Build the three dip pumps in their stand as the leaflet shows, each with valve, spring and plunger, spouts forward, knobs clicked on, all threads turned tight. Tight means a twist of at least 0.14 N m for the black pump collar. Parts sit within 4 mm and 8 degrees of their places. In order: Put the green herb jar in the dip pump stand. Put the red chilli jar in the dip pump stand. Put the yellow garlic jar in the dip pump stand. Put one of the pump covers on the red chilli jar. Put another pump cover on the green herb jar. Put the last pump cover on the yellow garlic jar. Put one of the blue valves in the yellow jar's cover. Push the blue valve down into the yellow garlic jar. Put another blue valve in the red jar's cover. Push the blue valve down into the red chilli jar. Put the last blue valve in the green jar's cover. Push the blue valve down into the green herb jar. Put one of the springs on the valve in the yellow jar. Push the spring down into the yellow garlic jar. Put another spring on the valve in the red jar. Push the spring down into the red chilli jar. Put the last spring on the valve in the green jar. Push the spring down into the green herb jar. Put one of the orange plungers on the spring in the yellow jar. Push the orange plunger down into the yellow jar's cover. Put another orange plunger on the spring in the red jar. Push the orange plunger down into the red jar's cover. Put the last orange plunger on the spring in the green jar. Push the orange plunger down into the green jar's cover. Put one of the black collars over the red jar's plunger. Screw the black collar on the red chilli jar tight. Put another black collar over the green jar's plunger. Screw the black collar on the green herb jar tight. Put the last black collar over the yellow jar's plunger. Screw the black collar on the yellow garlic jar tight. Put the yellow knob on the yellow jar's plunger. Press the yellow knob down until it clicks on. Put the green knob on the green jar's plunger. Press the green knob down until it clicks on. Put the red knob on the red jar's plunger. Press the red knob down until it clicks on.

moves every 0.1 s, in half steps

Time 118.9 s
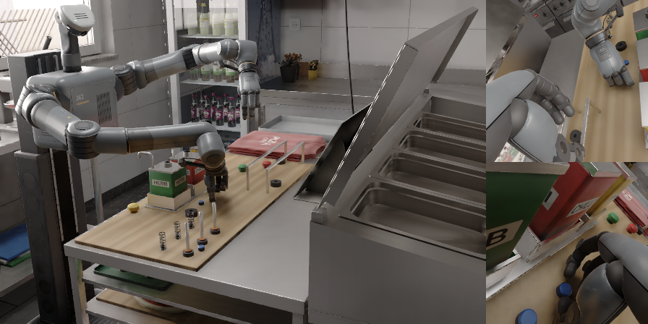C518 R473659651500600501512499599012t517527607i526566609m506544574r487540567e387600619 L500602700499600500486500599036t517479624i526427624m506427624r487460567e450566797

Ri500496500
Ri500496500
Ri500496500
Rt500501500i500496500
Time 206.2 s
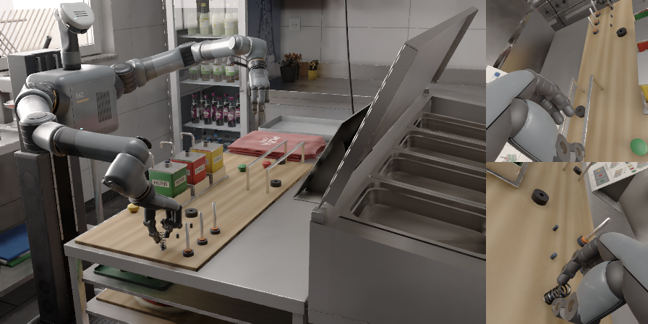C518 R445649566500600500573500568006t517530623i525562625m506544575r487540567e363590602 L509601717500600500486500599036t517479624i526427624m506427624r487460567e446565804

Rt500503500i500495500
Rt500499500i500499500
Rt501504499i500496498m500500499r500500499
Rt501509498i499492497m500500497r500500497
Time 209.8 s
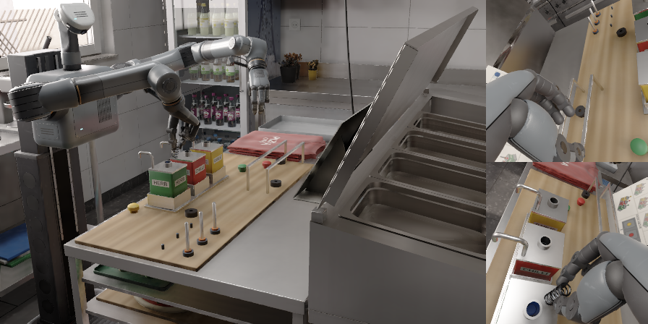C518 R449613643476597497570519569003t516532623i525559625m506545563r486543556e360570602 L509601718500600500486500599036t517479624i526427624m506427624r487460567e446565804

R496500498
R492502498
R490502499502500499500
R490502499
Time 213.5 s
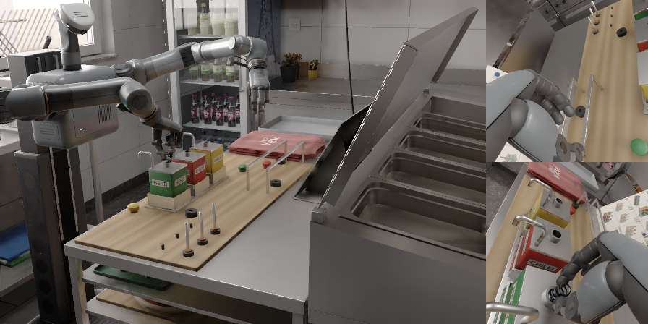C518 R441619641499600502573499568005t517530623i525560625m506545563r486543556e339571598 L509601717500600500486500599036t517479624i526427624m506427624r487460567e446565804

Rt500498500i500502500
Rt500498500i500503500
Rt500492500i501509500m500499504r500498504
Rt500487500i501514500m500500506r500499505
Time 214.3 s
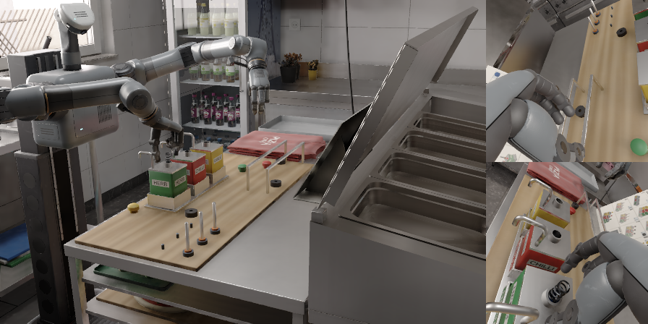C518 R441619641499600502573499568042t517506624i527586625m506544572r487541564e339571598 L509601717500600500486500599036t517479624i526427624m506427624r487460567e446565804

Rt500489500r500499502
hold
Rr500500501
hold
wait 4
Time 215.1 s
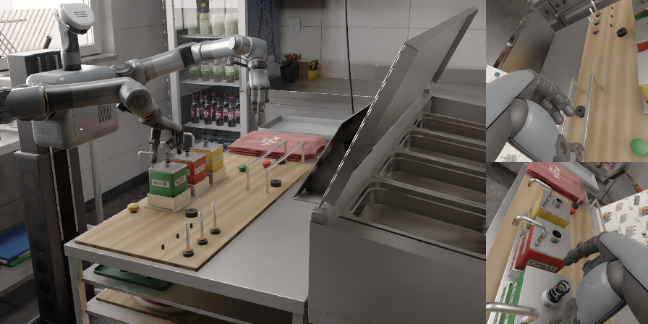C518 R441619641499600502573499568058t516495624i528597625m506544575r487540567e339571598 L509601717500600500486500599036t517479624i526427624m506427624r487460567e446565804

R500492500
R500480500
R497470499
R495466496498500501500
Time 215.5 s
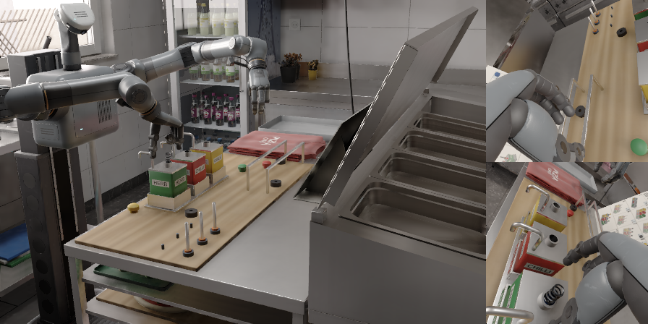C518 R441615641499600502573499568058t516495624i528597625m506544575r487540567e339570598 L509601717500600500486500599036t517479624i526427624m506427624r487460567e446565804

R491472489495500503500
R484484479494500506500
R478492473492500507500
R477496472491500508500e488488503
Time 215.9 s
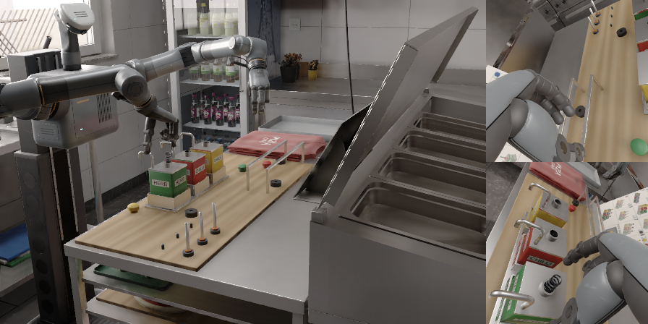C518 R437611636495600497573505568058t516495624i528597625m506544575r487540567e337568599 L509601717500600500486500599036t517479624i526427624m506427624r487460567e446565804

R478498473491500508500e488488503
R481500474491500508500e488488503
R486500483e492492502
R492498491497500502500e496500500
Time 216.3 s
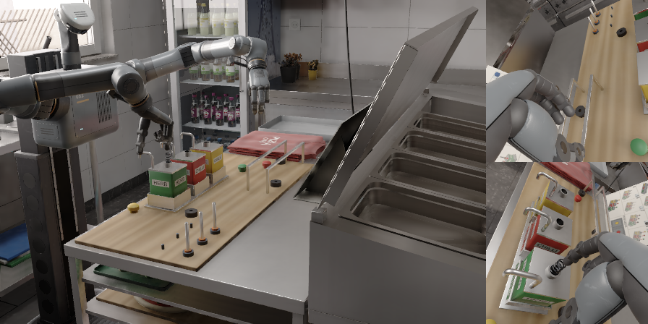C518 R433611631491599492573512568058t516495624i528597625m506544575r487540567e335565599 L509601717500600500486500599036t517479624i526427624m506427624r487460567e446565804

Re500502500
hold
R501500502
R501506502
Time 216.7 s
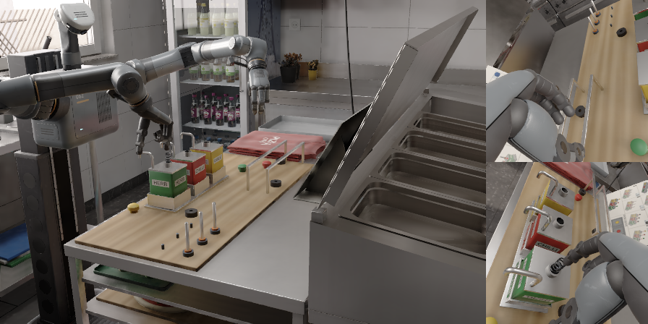C518 R433611631491599491573512568058t516495624i528597625m506544575r487540567e335566599 L509601717500600500486500599036t517479624i526427624m506427624r487460567e446565804

R499514503
R496518500
R495518496
R497520495
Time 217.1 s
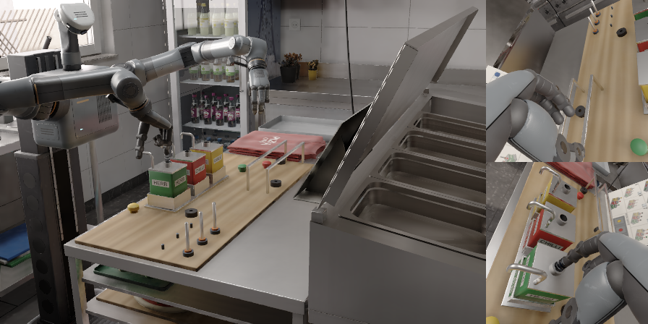C518 R433614631492599492573512568059t516495624i528598625m506544575r487540567e334566599 L509601717500600500486500599036t517479624i526427624m506427624r487460567e446565804

R496522493
R496528493
R497536495
R500540496
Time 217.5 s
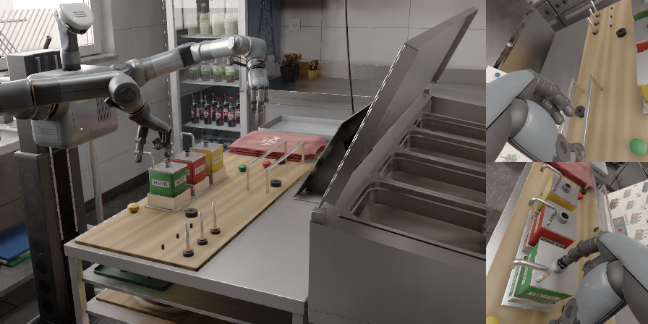C518 R432617631494600493573510568059t516495624i528599625m506544575r487540567e333567599 L509601718500600500486500599036t517479624i526427624m506427624r487460567e446565804

R500540496i500498501
R499542498i500497501
R497542499
R499542498
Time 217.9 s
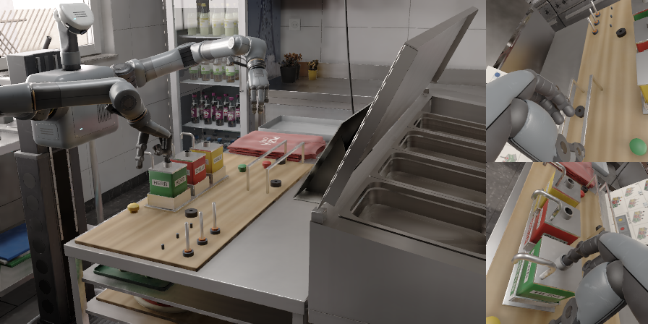C518 R432622631494600493573509568059t516495624i528598625m506544575r487540567e333568599 L509601718500600500486500599036t517479624i526427624m506427624r487460567e446565804

R499542498
R499542498
R499540498i500497500
R499536498
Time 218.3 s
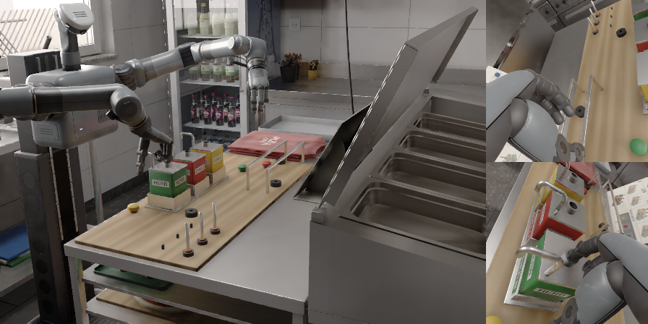C518 R433626631494600493573509568059t516495624i528597625m506544575r487540567e333570599 L509601718500600500486500599036t517479624i526427624m506427624r487460567e446565804

hold
hold
Ri500498501
hold
R497514499
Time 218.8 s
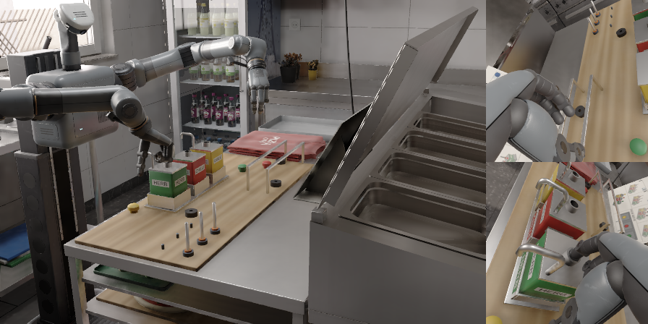C518 R433627631494600493573509568059t516495624i528597625m506544575r487540567e333570599 L509601718500600500486500599036t517479624i526427624m506427624r487460567e446565804

R502502503
R503486505
R502470503
R501460502
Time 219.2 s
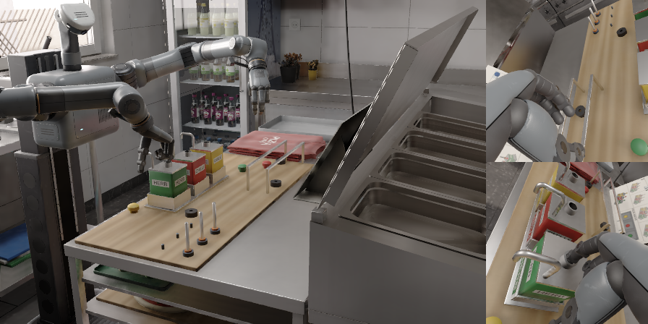C518 R433624631491599492573512568058t516495624i528596625m506544575r487540567e334569599 L509601717500600500486500599036t517479624i526427624m506427624r487460567e446565804

R501462502i500501500
R499476503i500502500
R500490500
hold
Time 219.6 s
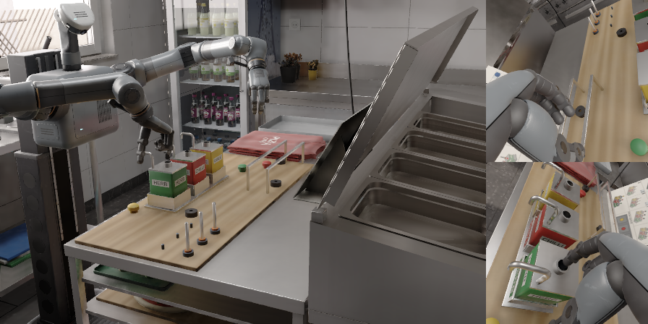C518 R433618632491599491573512568059t516495624i528597625m506544575r487540567e335568599 L509601717500600500486500599036t517479624i526427624m506427624r487460567e446565804

R500500500
hold
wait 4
Rm500500501
Rt500498499i500503499m500501511
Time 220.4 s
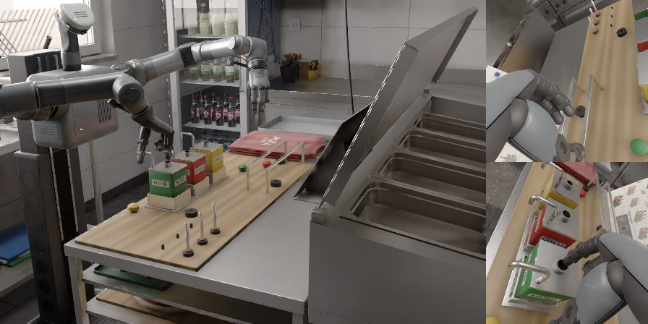C518 R433618632491599491573512568059t516495624i528598625m506544575r487540567e335568599 L509601717500600500486500599036t517479624i526427624m506427624r487460567e446565804

Rt500495499i501506499m500514533
Rt501493498i501508498m500544546
Rt501494499m500558537
Rm500549517
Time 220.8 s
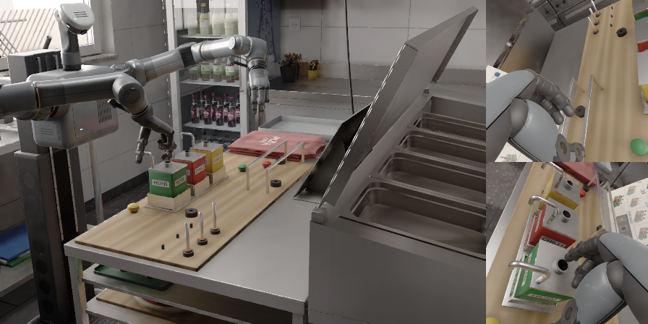C518 R433618632491599491573512568086t517489622i529605624m506579622r487540567e335568599 L509601717500600500486500599036t517479624i526427624m506427624r487460567e446565804

Rm500528502
hold
hold
R514500488502500499500t500505501i499490501m500493500e507494500
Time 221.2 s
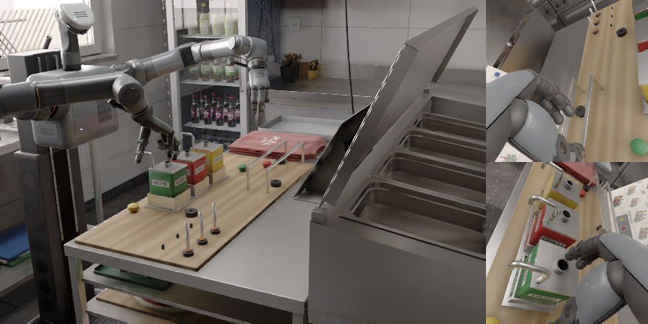C518 R433618632491599491573512568096t517487622i529606623m506607624r487540567e335568599 L509601717500600500486500599036t517479624i526427624m506427624r487460567e446565804

R530500471502502499500t500510501i498484501m500488500e522502499
R548500452502506496500t500511501i499485501m500488500e536510498
R564502435504508495500t499513500i499487500m500488500
R572504429504508495500t499514500i499487500m500488500
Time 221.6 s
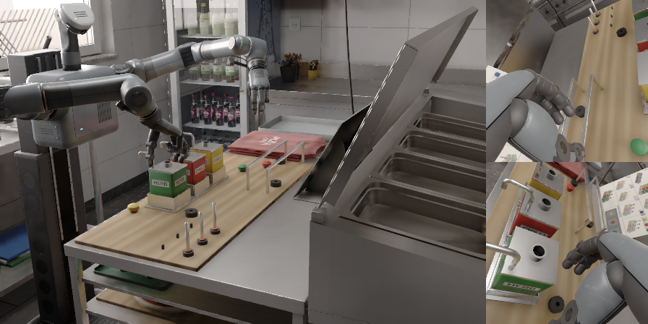C518 R443618622493600494575509565075t517499623i527589625m506593624r487540567e342570599 L509601717500600500486500599036t517479624i526427624m506427624r487460567e446565804

R574510428502508496500t500514500i499488500m500488500
R574512428501510495500t500514500i499488500m500488500
R574514428503510494500t500512500i499488500m500488500
R573518426503508494500t500510500i500495500m500488500
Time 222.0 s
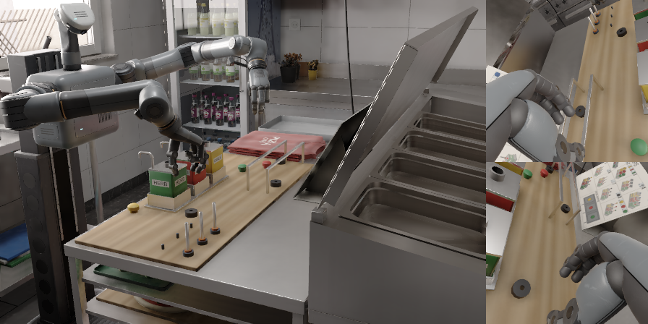C518 R459620606496600498580505560043t517516623i526573625m506578625r487540567e356576600 L509601717500600500486500599036t517479624i526427624m506427624r487460567e446565804

R575520425503508494500t500509500i500495500m500490500e579518526
R572524429503508494500t500502500m500495500
R564530438501508495500t500502500m500497500
R537538465t500499500i500499500m500499500
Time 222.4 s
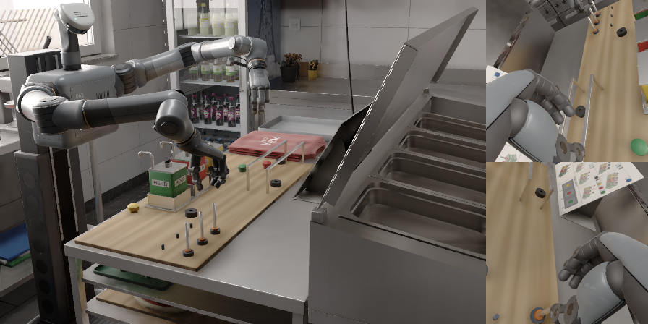C518 R474626591499600501583500556030t517522623i525569625m506569625r487540567e374580607 L509601717500600500486500599036t517479624i526427624m506427624r487460567e446565804

R512538489t500504499i500498499m500498499r500500499
R499524498t500501500i500499500m500499500r500499500
Rt500502500m500499500r500499500
R500500500t500505500i500498500m500497500r500500499
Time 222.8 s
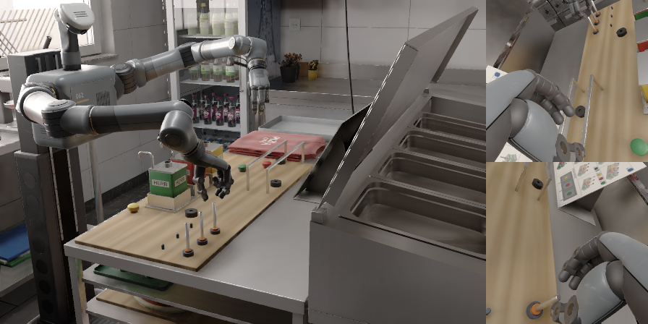C518 R476631590500600500583500555027t517524623i525567624m506568624r487540567e377583609 L509601717500600500486500599036t517479624i526427624m506427624r487460567e446565804

Rt500501500i500501500m500501500r500501500
R500502500i500501500m500501500
R499510498500502500500r500500501
R498522497
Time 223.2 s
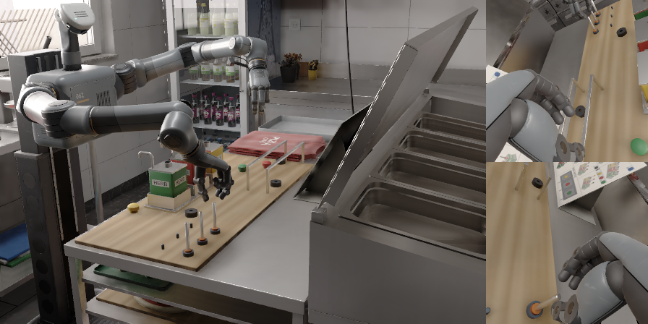C518 R476632590500600500584500555026t517526623i525568624m506568624r487541566e376583609 L509601718500600500486500599036t517479624i526427624m506427624r487460567e446565804

R499530498
R502532499
R500532500
R500528500
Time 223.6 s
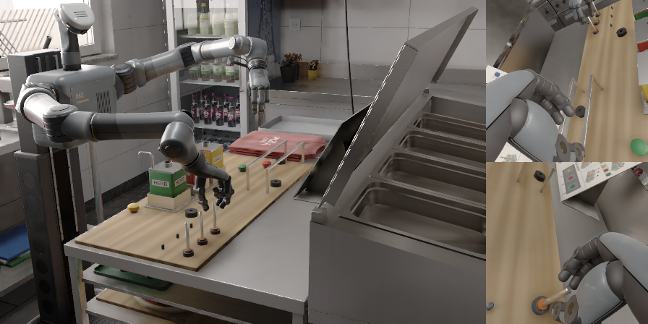C518 R476639589500600500584500555026t517525623i525568624m506568624r487540567e377586609 L509601717500600500486500599036t517479624i526427624m506427624r487460567e446565804

R500522500
R500516500
hold
R500502500
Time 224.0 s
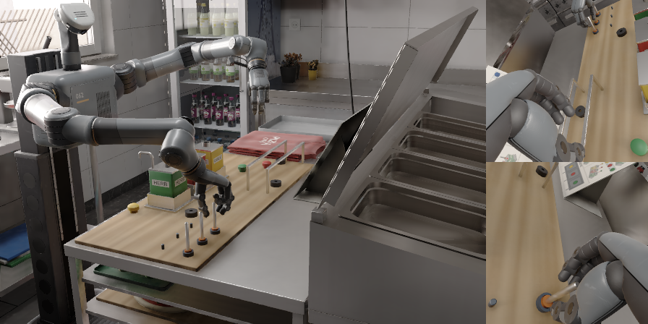C518 R476642589500600500584500555026t517525623i525568624m506568624r487540567e377588609 L509601717500600500486500599036t517479624i526427624m506427624r487460567e446565804

hold
R498500501
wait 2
Rt500502500i500498500m500498500
Rt500504500i500496500m500495500
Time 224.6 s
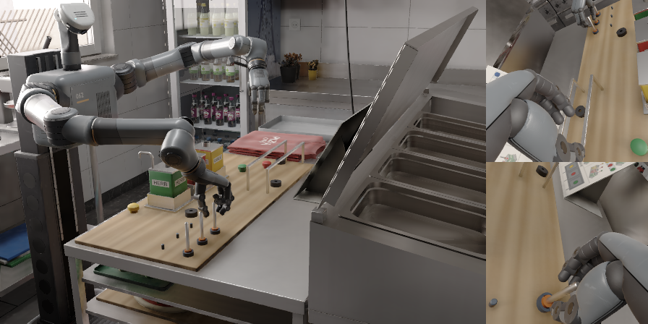C518 R476643590500600500584500555024t517526623i525567624m506567624r487540567e377588609 L509601717500600500486500599036t517479624i526427624m506427624r487460567e446565804

hold
Rt500504500i500496500m500495500
Rt500503500i500496500m500495500
Rt500503500i500496500m500495500
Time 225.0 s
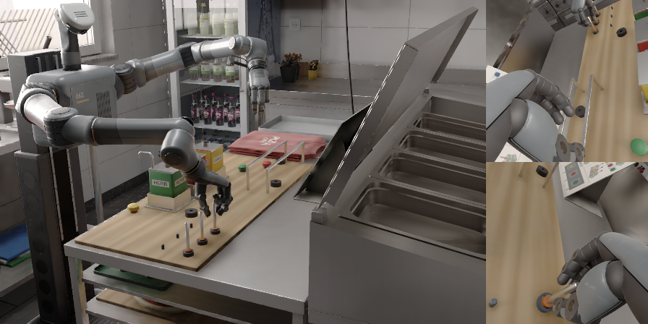C518 R476643589500600500584500555014t517530623i525562625m506561625r487540567e377588609 L509601717500600500486500599036t517479624i526427624m506427624r487460567e446565804

Rt500503500i500495500m500495500
Rt500503500i500495500m500495500
Rt500503500i500495500m500495500
Rt500503500i500495500m500495500
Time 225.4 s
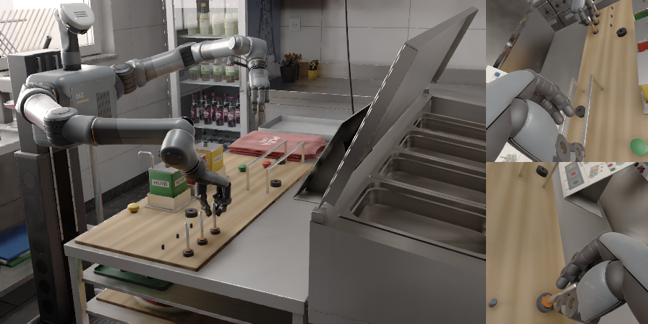C518 R476643589500600500584500555005t517534623i524556625m506555625r487540567e377588609 L509601717500600500486500599036t517479624i526427624m506427624r487460567e446565804

Rt500503500i500495500m500496500
Rt500504500i500495500m500497500
Rt500501500i500499500m500499500
Rt501505498i500498498m500498498r500500498
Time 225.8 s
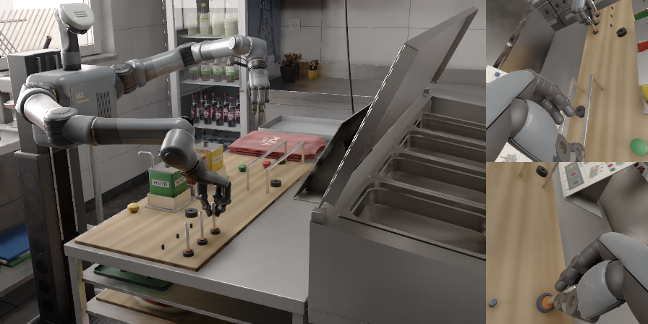C518 R476642590500600500584500555001t517535624i524554625m506552625r487540567e377588609 L509601717500600500486500599036t517479624i526427624m506427624r487460567e446565804

Rt501506498m500497498r500500497
Rt501507498i500496499m500496498
Rr500500497
Rr500500497
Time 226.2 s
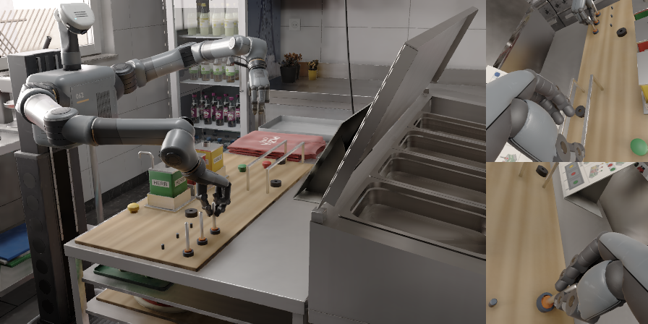C518 R476643590500600500584500555000t517536623i524553625m506552624r487540563e377588609 L509601717500600500486500599036t517479624i526427624m506427624r487460567e446565804

Rt500506499
R500498500r500500497
R500486500
R499470503e495480496
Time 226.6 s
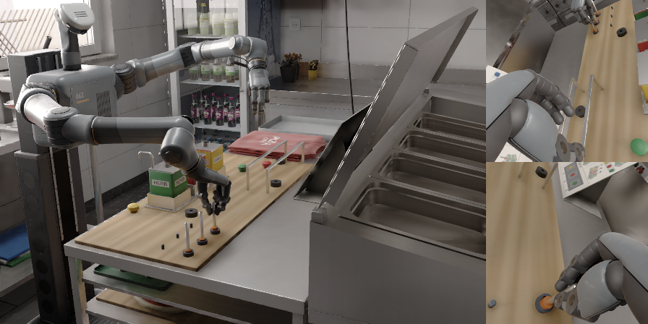C518 R476641590500600500584500555000t517536624i524553625m506552624r487540560e377588609 L509601717500600500486500599036t517479624i526427624m506427624r487460567e446565804

R498454517r500501498
R498446540499500503500
R497446566500500507500
R495450588501500509500
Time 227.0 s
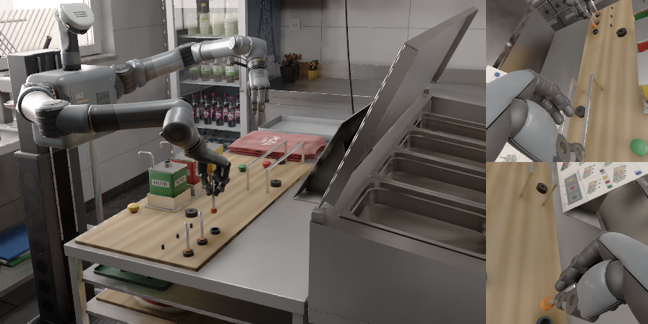C518 R475630600497600500584503554000t517536624i524553625m506552624r487541558e373582607 L509601717500600500486500599036t517479624i526427624m506427624r487460567e446565804

R496452597501500509500
R497456599501500509500e490470499
R497458599501500509500e502466503
R495460600501500509500
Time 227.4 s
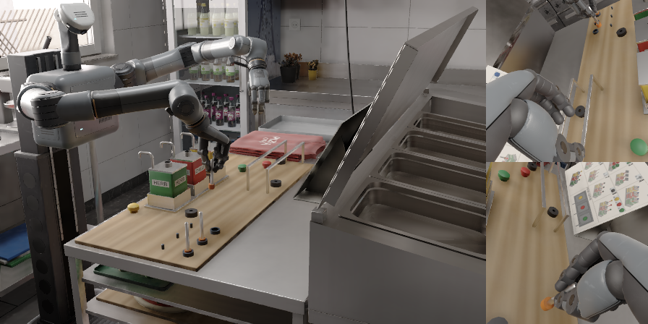C518 R474621622490599499584509554000t517536624i524553625m506552624r487541558e371576606 L509601717500600500486500599036t517479624i526427624m506427624r487460567e446565804

R494464602501498509500
R494470602501498509500
R494472602501500509500
R495472604502500508500
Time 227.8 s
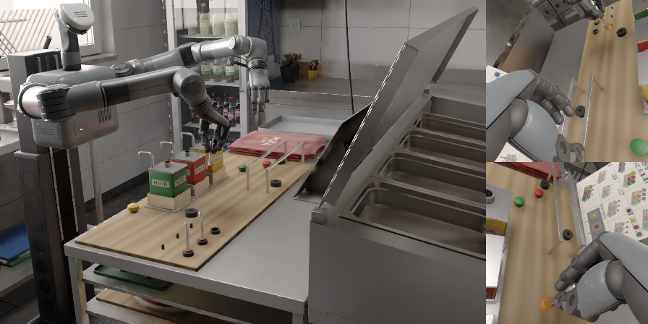C518 R473614644484599499583514554000t517536624i524553625m506552624r487541558e375572608 L509601717500600500486500599036t517479624i526427624m506427624r487460567e446565804

R495472604502500508500e529476523
R495472604501500509500
R494472602501500509500
R495474604501498509500
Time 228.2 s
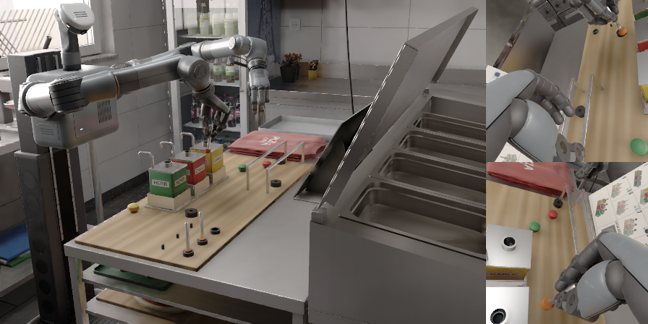C518 R472608667477597500582519554000t517536624i524553625m506552624r487541558e382567614 L509601717500600500486500599036t517479624i526427624m506427624r487460567e446565804

R494472602501498509500
R494472602500500507500e542476545
R496474601500500507500e540474549
R495482593501500506500e536482546
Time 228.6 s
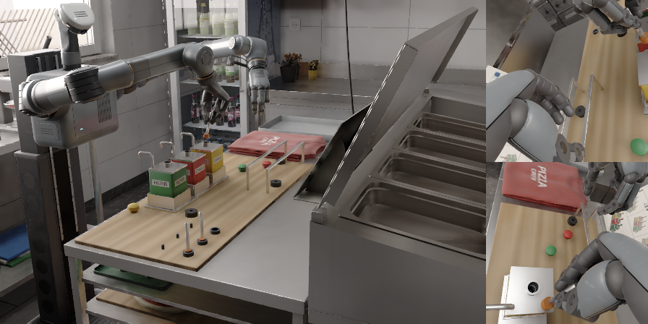C518 R471603689471596499580525555000t517536624i524553625m506552624r487541558e391563624 L509601717500600500486500599036t517479624i526427624m506427624r487460567e446565804

R495504560501500506500
R499524526
R500522504
hold
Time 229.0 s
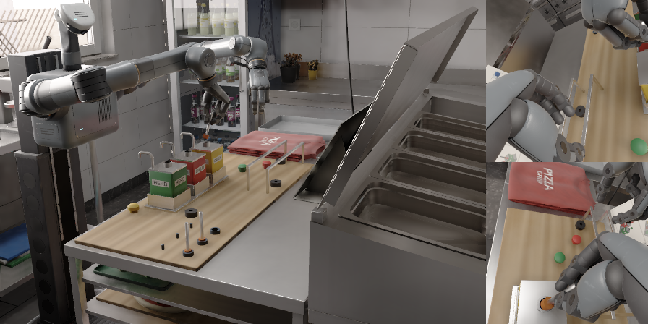C518 R470606694469595499580526555000t517536624i524553625m506552624r487541558e394563628 L509601717500600500486500599036t517479624i526427624m506427624r487460567e446565804

hold
hold
Rt499506498i500496498m500498499r500501500
R499502498502500496500
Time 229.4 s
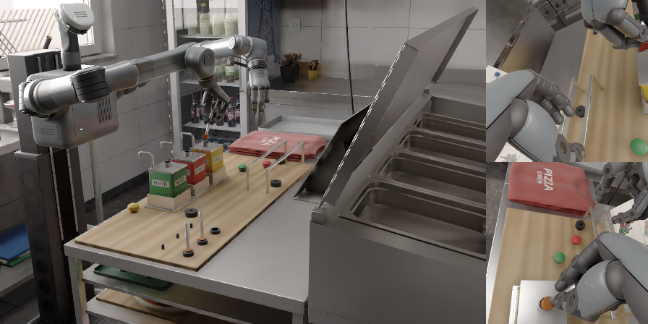C518 R470606695470595499580526555000t517537624i524553625m506552625r487542558e394563627 L509601718500600500486500599036t517479624i526427624m506427624r487460567e446565804

R496506498504502495500t501506498m500496498
R495508496504502495500
R496508498503500494500
R498508501502500496500
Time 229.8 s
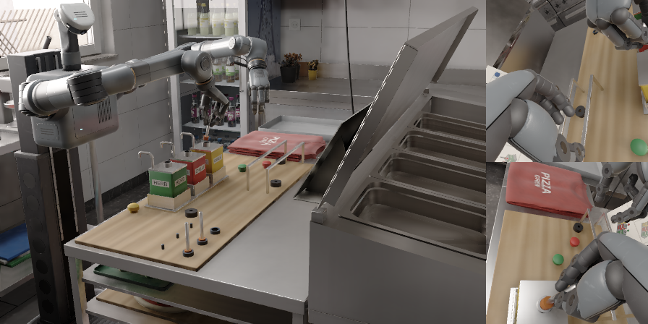C518 R470608694474597502581521555000t517537623i524553624m506551624r487542558e392565625 L509601717500600500486500599036t517479624i526427624m506427624r487460567e446565804

R500508500
R502508499
R502506499
hold
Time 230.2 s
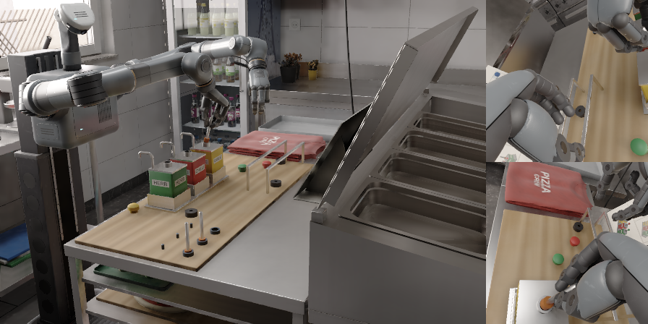C518 R470609694474596503581521555000t517537623i524553624m506551624r487542558e392565624 L509601717500600500486500599036t517479624i526427624m506427624r487460567e446565804

R500502500
R503502501
hold
R500502500500500496500
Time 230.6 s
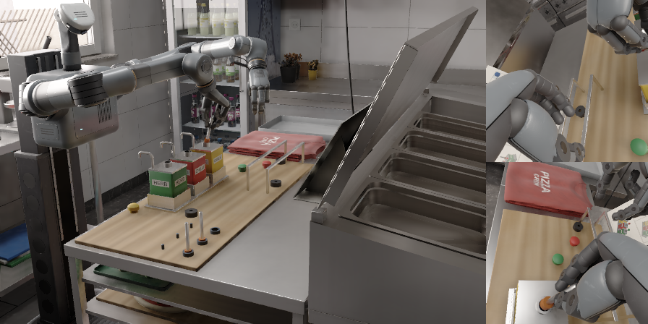C518 R471610694474597503581520555000t517537623i524553624m506551624r487542558e392566624 L509601717500600500486500599036t517479624i526427624m506427624r487460567e446565804

R496502500499500491500
R490502499499500487500
R486500499500500484500
R484502500500500484500
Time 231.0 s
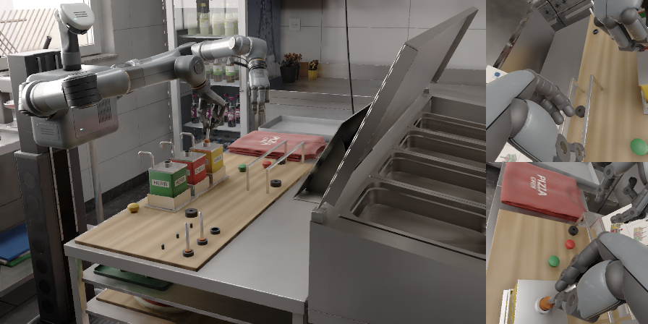C518 R469610694484599502583512555000t517537623i524553624m506551624r487542558e389566621 L509601717500600500486500599036t517479624i526427624m506427624r487460567e446565804

R487502501498500485500
R489504502498500485500
R489506502500500488500
R491510501500500493500e491500492
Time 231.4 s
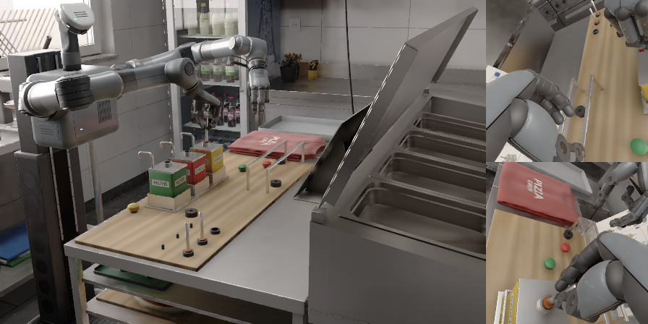C518 R467612694494600502584504555000t517537623i524553624m506551624r487542558e385566617 L509601718500600500486500599036t517479624i526427624m506427624r487460567e446565804

R497510499e496496498
R500506500
hold
hold
hold
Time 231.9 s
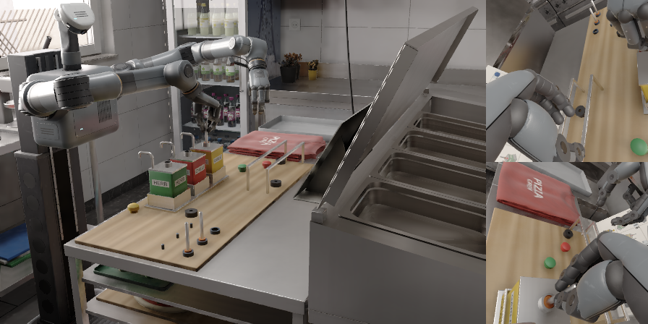C518 R467613694495600502584503555000t517537623i524553624m506551624r487542558e384566616 L509601717500600500486500599036t517479624i526427624m506427624r487460567e446565804

R498500501m500497499
Rt500501499i500501500m500502500r500499501
Rt500492500i501511501m500513501r500499505
Rt499485500i502518500m500519500r500499505
